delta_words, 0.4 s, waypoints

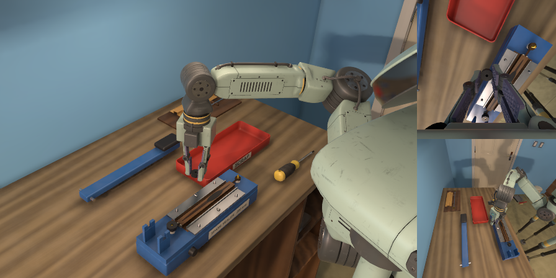R -6 676 833, 0 100 0, 96 0 -27, 23. Base. Camera 793, 2 57 82, 100 -4 0

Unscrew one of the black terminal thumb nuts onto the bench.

R left 48 down 10 near 11 cw 39 close 3 B500500500
